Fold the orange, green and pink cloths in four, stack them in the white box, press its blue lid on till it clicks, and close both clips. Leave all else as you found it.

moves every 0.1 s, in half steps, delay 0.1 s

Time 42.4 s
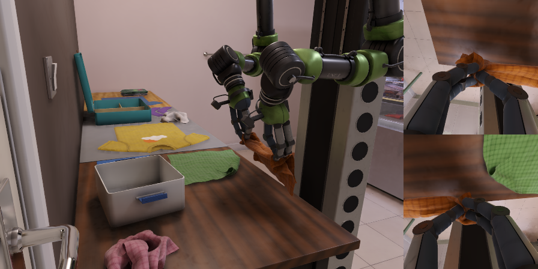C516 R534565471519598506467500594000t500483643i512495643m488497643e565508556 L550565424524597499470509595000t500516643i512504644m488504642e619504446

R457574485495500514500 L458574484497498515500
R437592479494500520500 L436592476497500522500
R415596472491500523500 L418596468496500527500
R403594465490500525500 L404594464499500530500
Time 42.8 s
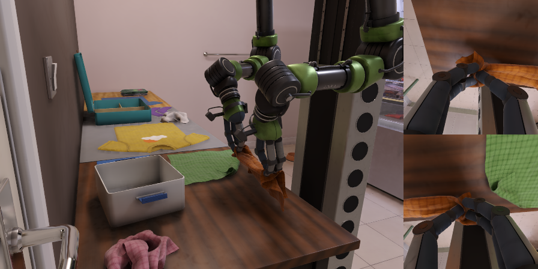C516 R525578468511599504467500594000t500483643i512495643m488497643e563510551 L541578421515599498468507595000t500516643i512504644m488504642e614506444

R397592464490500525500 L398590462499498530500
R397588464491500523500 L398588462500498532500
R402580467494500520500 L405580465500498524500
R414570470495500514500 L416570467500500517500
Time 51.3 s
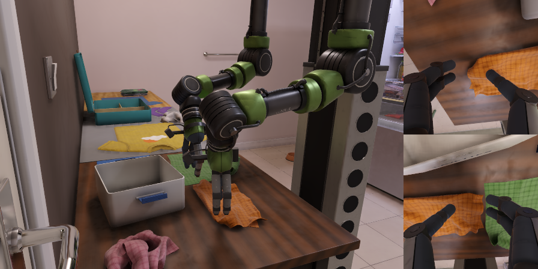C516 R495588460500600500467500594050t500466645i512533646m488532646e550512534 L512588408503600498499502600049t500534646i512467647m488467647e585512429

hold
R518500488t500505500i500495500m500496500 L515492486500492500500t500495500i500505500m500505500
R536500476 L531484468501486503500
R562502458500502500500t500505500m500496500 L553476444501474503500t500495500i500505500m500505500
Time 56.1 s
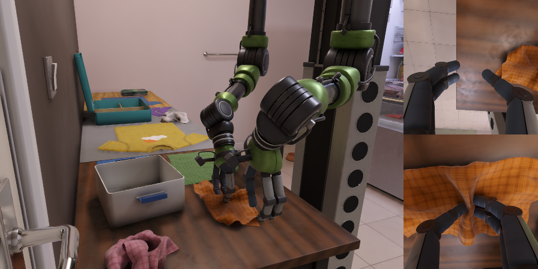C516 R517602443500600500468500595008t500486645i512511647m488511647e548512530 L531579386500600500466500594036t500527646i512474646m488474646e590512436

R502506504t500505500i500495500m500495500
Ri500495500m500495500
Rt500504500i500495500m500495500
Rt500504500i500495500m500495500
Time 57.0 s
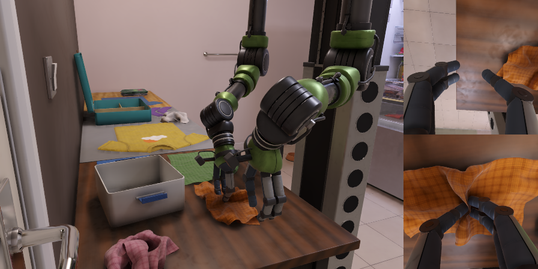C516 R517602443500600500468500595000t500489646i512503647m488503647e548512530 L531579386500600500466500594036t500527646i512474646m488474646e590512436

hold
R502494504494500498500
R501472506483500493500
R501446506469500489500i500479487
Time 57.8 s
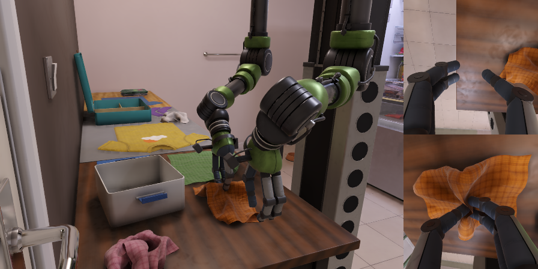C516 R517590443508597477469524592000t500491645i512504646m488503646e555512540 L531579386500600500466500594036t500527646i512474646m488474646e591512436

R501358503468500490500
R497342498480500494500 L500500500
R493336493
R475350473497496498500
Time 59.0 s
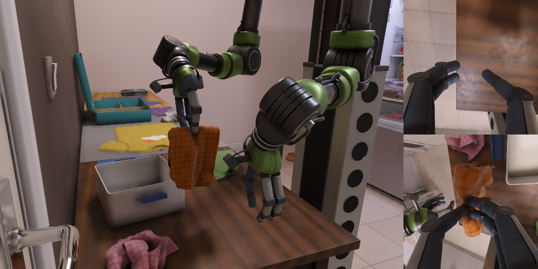C516 R491547416519591462462542582000t500491645i512504646m488503646e530507512 L531579386500600500466500594036t500527646i512474646m488474646e590512436

R430494426499492502500
R453494451499494502500
R476496474
R491496492
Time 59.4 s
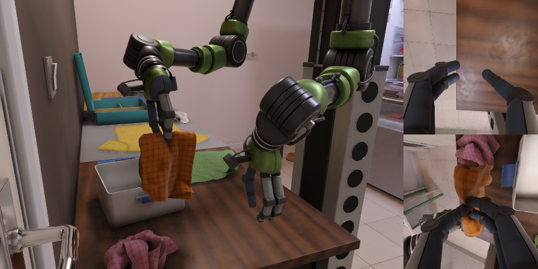C516 R480546404520591463458542580000t500491645i512504646m488503646e521502503 L531579386500600500466500594036t500527646i512474646m488474646e591512436

hold
hold
hold
hold
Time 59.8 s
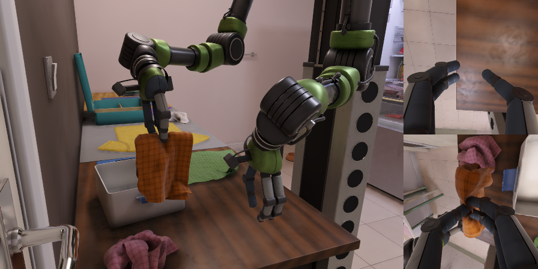C516 R479546403520591463458542580000t500491645i512504646m488503646e519501501 L531579386500600500466500594036t500527646i512474646m488474646e591512436

hold
hold
hold
hold
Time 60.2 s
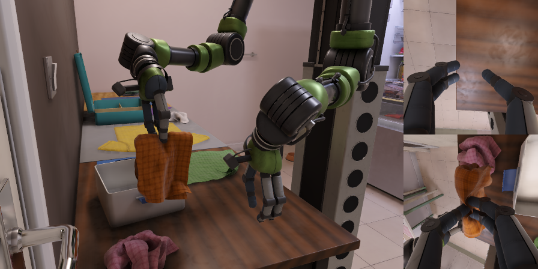C516 R479546403520591463458542580000t500491645i512504646m488503646e519501501 L531579386500600500466500594036t500527646i512474646m488474646e591512436

R496520509
R488542518
R480568530
R473580540
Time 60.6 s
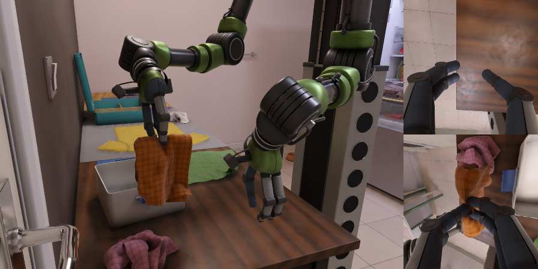C516 R478550404520591463457542580000t500491645i512504646m488503646e519501502 L531579386500600500466500594036t500527646i512474646m488474646e591512436

R467584548
R465580556
R462574559
R462568563502500501500
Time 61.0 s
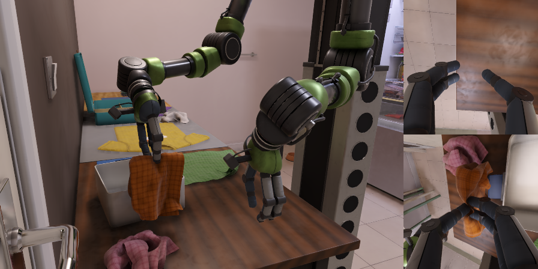C516 R472564412520591463458542580000t500491645i512504646m488503646e516500503 L531579386500600500466500594036t500527646i512474646m488474646e591512436

R462556566505500503500
R463546569507500504500
R463534572510500507500
R462526573513500506500
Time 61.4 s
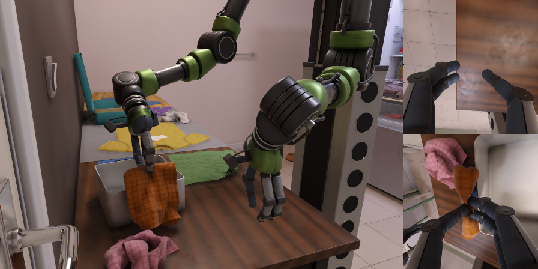C516 R466573422519592465457540581000t500491645i512504646m488503646e513500506 L531579386500600500466500594036t500527646i512474646m488474646e591512436

R462520573514500507500
R462518573514500507500
R464522570518500510500
R467524567521500512500
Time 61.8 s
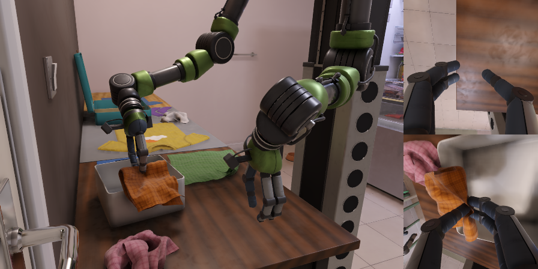C516 R460577434515595472456532584000t500491645i512504646m488503646e511500509 L531579386500600500466500594036t500527646i512474646m488474646e591512436

R470526562529500515500
R473530557534500518500
R475534551537500520500
R480538544540500523500
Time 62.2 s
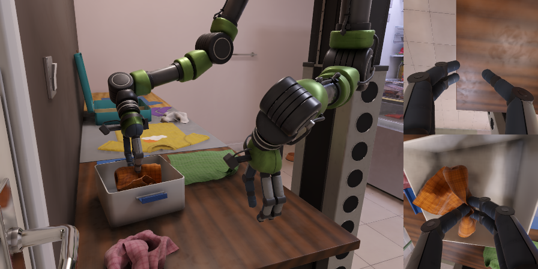C516 R454582444507599487454515587000t500491645i512504646m488503646e511500510 L531579386500600500466500594036t500527646i512474646m488474646e591512436

R483542536540500523500
R485546529540500523500
R490550522539500521500
R493552514535500519500
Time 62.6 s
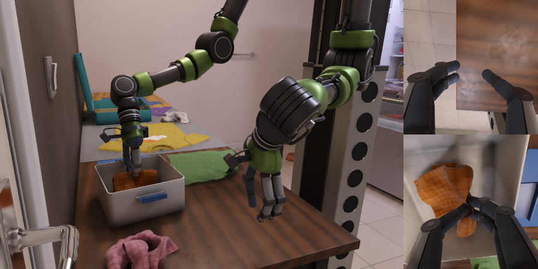C516 R451589450496599509454490588000t500491645i512504646m488503646e511499506 L531579386500600500466500594036t500527646i512474646m488474646e591512436

R495552511534500518500
R497546508529500517500
R500530507521500512500
hold
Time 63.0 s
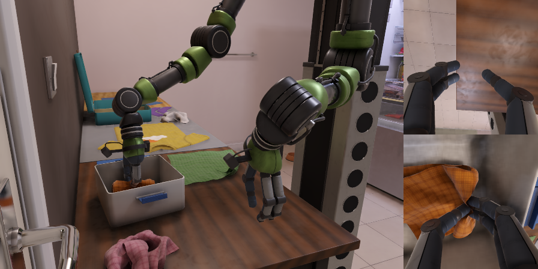C516 R450598452486595528456469584000t500491645i512504646m488503646e506493498 L531579386500600500466500594036t500527646i512474646m488474646e591512436

R502504504
hold
hold
hold
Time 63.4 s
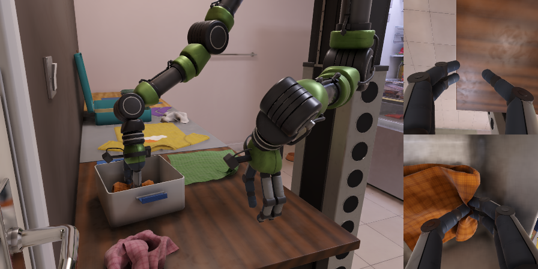C516 R449599453484594531456466583000t500491645i512504646m488503646e506492497 L531579386500600500466500594036t500527646i512474646m488474646e591512436

hold
Rt500524486i500482490m500483490
R502496501t500508494i500498496m500499496
Rt500489500i500516500m500517500
R502490501t500482501i500521501m500522501 L501498506
R503472499498498499500t500479503i500522502m500524502 L493500522
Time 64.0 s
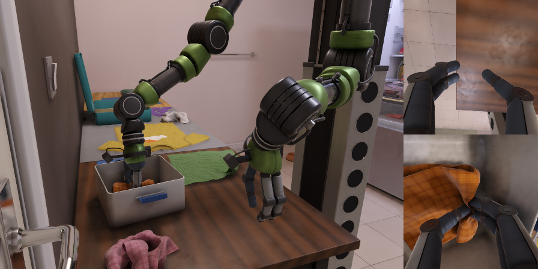C516 R449599453484594530456466583005t500488643i512510645m488510645e506492497 L531579386500600500466500594036t500527646i512474646m488474646e591512436

R505450496t500489502i500512501m500513501 L481504543
R506428495496500499500t500496500m500505500 L467506570
R508414496494500498500i500501500 L456508593500502500500
R507398497487500494500m500499500 L447510614
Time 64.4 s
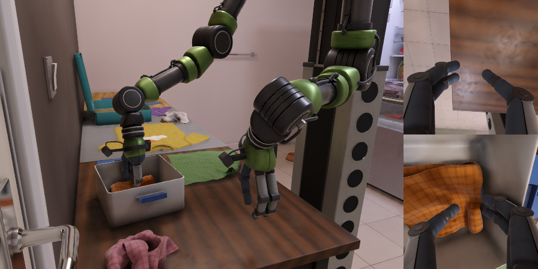C516 R450593452485594529455467583037t500472646i512526647m488527647e510496500 L528579391501600500466500594036t500527646i512474646m488474646e592512437

R505390506482500490500 L442512625501502503500
R510398538477502487500 L438508630501502503500
R519420578476506486500 L439502633
R530458620479508488500 L438494634502502501500
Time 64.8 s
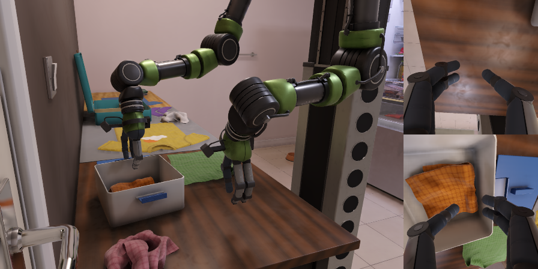C516 R451574454490598519455478586037t500472645i512527647m488526647e519504511 L518581412501600499468501595036t500527646i512474646m488474646e599511436

R539492645484510492500 L438486634
R543518657489512495500 L437482636
R545532661491512496500 L437482636
R545542658491512496500 L436488633502502501500
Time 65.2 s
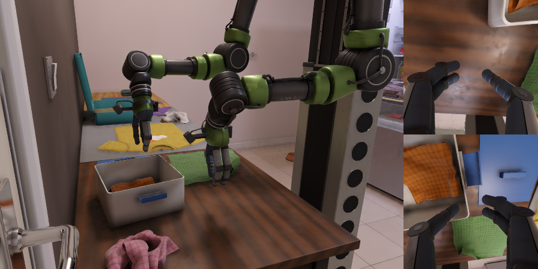C516 R457573476495599510459489590037t500472645i512527647m488526647e532510526 L507580434501600499468501595036t500527646i512474646m488474646e596511430

R544548656491510496500 L435498632
R544552653492512494500 L437514629
R544554653493510496500 L439526625503502502500
R543550647493510496500 L445538617
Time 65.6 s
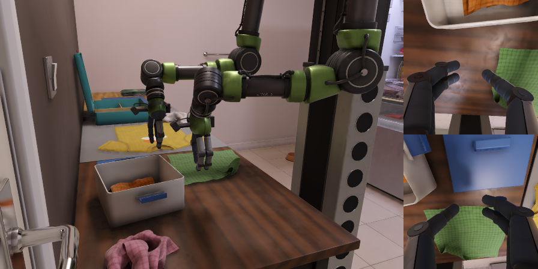C516 R464580501498600505464495593037t500472645i512527647m488526647e544512533 L497580455501600499469501595036t500527646i512474646m488474646e585512429

R541544639492510497500 L451544604
R535532613494508498500 L461540582
R526524586497506498500 L471532560
R516512552 L483518536
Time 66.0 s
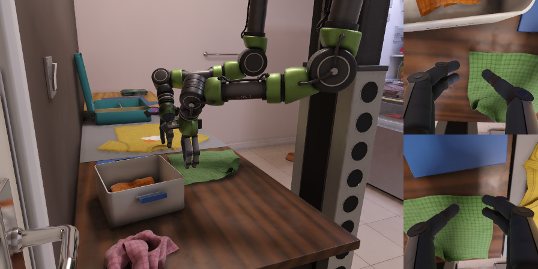C516 R470587522500600500469500595037t500472645i512527647m488526647e549512534 L489587471501600500470500595036t500527646i512474646m488474646e575512432

hold
hold
hold
hold
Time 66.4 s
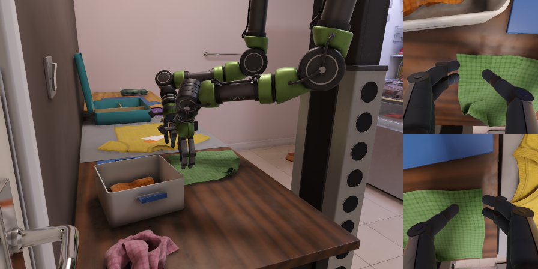C516 R471589527500600500470500595037t500472645i512527647m488526647e549512534 L487589474500600500470500595036t500527646i512474646m488474646e573511433

hold
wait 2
R501498498 L502500497
hold
hold
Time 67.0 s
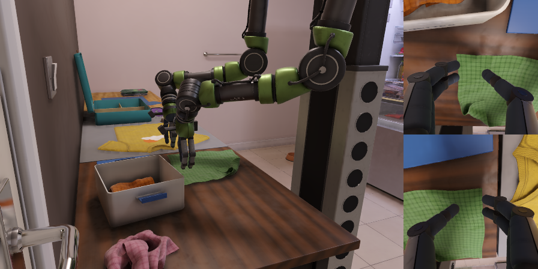C516 R471589527501600500470500595037t500472645i512527647m488526647e549512534 L487589474500600500470500595036t500527646i512474646m488474646e573511433

hold
hold
R503518499 L503520499
R504540498 L503540502
R504560498 L503560502
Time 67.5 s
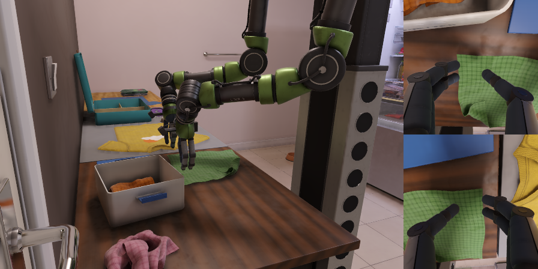C516 R471591527500600500470500595037t500472645i512527647m488526647e548512534 L488591474500600500470500595036t500527646i512474646m488474646e572511433

R504568498 L502568504
R503562499 L502562501
R504548501 L502550501
R503528499 L503530499
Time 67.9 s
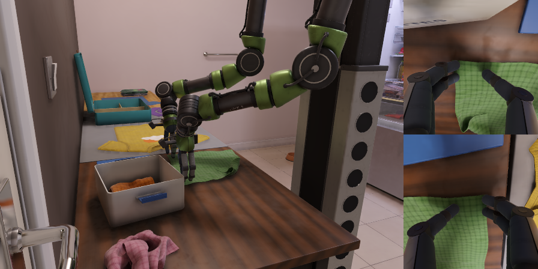C516 R471601527501600500470500595037t500472645i512527647m488526647e545512535 L488602475500600500470500595036t500527646i512474646m488474646e568511434

R503514499
R503506499
Rt500501500
hold
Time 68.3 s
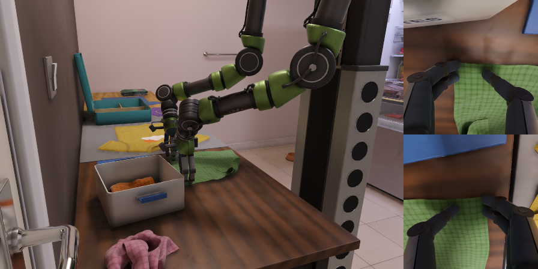C516 R471602527500600500470500595036t500472645i512526646m488526646e544512535 L487602475500600500470500595035t500527645i512474646m488474646e567510435

hold
Rt500504500i500495500m500496500 Lt500495500i500504501m500504501
hold
Rm500496500
Rt500504500i500496500m500496500 Lt500495500i500505500m500505500
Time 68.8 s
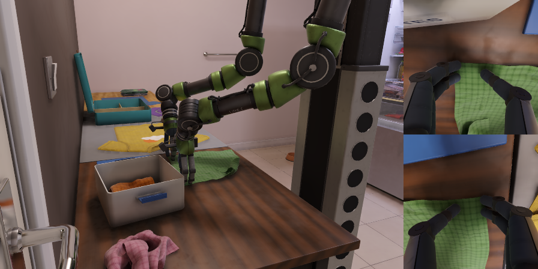C516 R471602527500600500470500595031t500474645i512522646m488522646e544512535 L487602475500600500470500595030t500524646i512477647m488477646e567510435

Ri500496500m500496500 Lt500494500i500505500m500505500
Rt500499500i500496500m500496500 Li500505500m500505500
Ri500496500m500496500 Lt500494499i500505500m500504500
Ri500496500m500496500 L505506496498500499500t500498499i500504500m500504500
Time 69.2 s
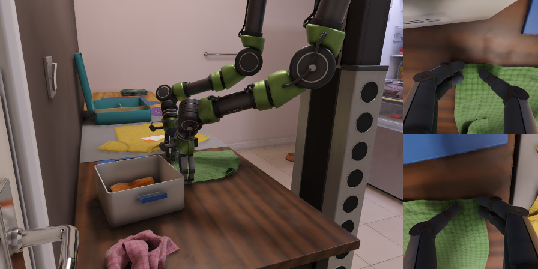C516 R471602527500600500470500595027t500474645i512519646m488519646e544512535 L487602475500600501470499595023t500522646i512482646m488482646e567510435

Ri500496501 Li500504500m500504500
Rt500499501m500497501 L505506496i500504500m500504500
Ri500496501m500497501 Lt500499500i500504501m500504501
Ri500496500m500496500 Lt500499500i500504501m500504501
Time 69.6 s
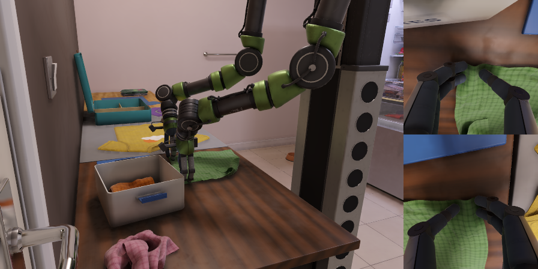C516 R471602527500600500470500595024t500473645i512514647m488515646e544512535 L487602475500600500470500595018t500522646i512487646m488487646e567510435

Ri500495500m500495500 Li500504501m500504501
Ri500495500m500495500 Li500505500m500505500
Rt500499500i500496500m500496500 Li500505500m500505500
Ri500495500m500496500 Li500505500m500505500
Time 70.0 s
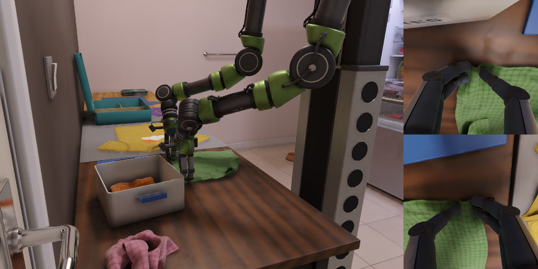C516 R471602527500600500470500595019t500473645i512509646m488510646e544512535 L487602475500600500470500595014t500523646i512492646m488492646e567510435

Ri500496500m500496500 Li500505500m500504500
Ri500496500m500496500 Li500504500m500504500
Ri500496500m500496500 Li500504500m500504500
Ri500496500m500496500 Li500499500m500499500
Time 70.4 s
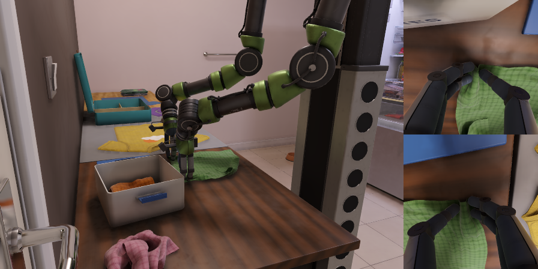C516 R471602527500600500470500595014t500473645i512503646m488505646e544512535 L487602475500600500470500595007t500522646i512498646m488497646e567510435

Rm500496501 Lt500487496i500507497m500507497
Rt500501500i500501500m500501500 Lt500476490i500515492m500514492
Rt500512497i500493497m500494497 Lt500470485i500520488m500520488
Rt500524492i500486492m500486492 Lt500475487i500516490m500516490
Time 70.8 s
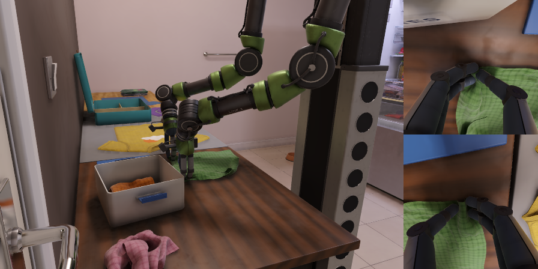C516 R471602527500600499470501595013t500471645i512501646m488502646e544512535 L487603475500600500470500595000t500516644i512504644m488503643e567510435

Rt500531487i500480488m500481489
Rt500524489m500485491 Lm500515492
R505490496t500522490i500485491 L506492499
R511470488501500498500 L508474503499500497500
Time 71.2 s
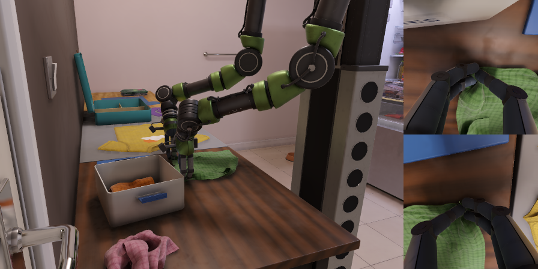C516 R472603527500600500470501595000t500483642i512495643m488494642e545512535 L487603475500600500470500595000t500515643i512504643m488503643e567510435

R523444477503500495500 L521446497502500494500
R537418467505498489500i500485491 L539418485503498488500
R551398460506496485500 L556398470506496485500
R559384456505496482500 L567384461506496480500
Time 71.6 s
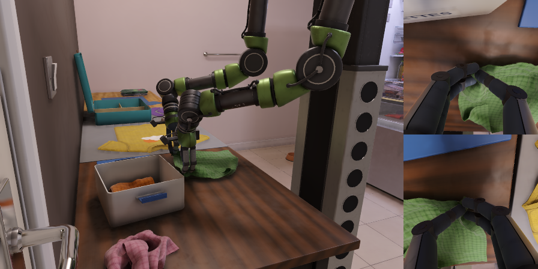C516 R475594523504600501469500595000t500483642i512495643m488494642e549512534 L491594474504600501470500595000t500515643i512504643m488503643e571511433

R563378451505498482500 L569378452506496480500
R563374446504500483500 L566374448507496478500
R556374442503504488500 L559374441506496480500
R553372437503508492500 L555374436506498480500
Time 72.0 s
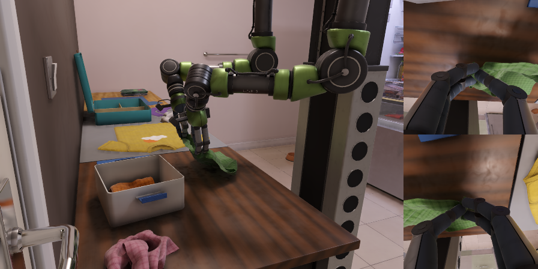C516 R486572514514599505469500595000t500483642i512495643m488494642e559512535 L503572466515599506467499594000t500515643i512504643m488503643e584512429

R549372434501512496500 L549372432505500482500
R547372430500514500500 L546372429504500483500
R541376429497514501500 L539376425503498485500
R530382424497512501500 L531382422504496491500
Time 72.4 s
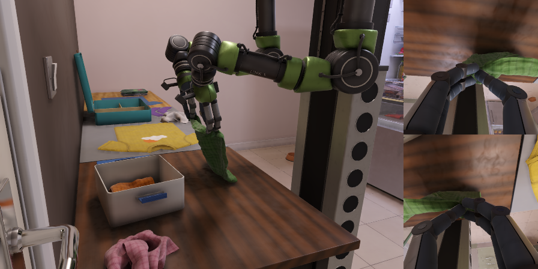C516 R493551503514599504475499597000t500483642i512495643m488494642e563511537 L510552455524597509466499594000t500515643i512504643m488503643e588512429

R515394421494510498500 L515394418503492499500
R497410418492508497500 L496410417502486508500
R484428424491506496500 L485428422500482514500
R479446435 L482446434498484513500
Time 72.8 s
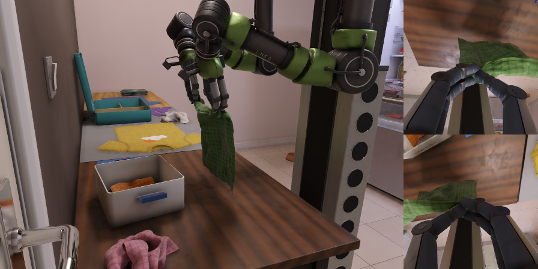C516 R494537492515599501480502598000t500483642i512495643m488494642e559512537 L511537443522597512461497592000t500515643i512504643m488503643e587512429

R484464455493502496500 L485464454499488512500
R492480476497500498500 L492480476
L498490489
hold
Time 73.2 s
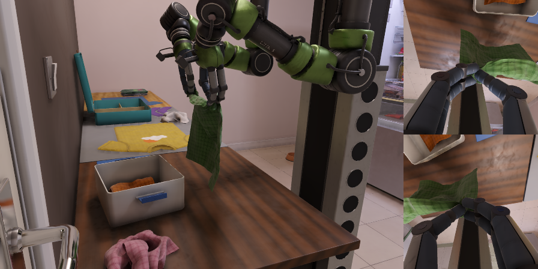C516 R491531484517599498481505598000t500483642i512495643m488494642e551512534 L508532436515598514456494589000t500515643i512504643m488503643e585512429

hold
hold
hold
hold
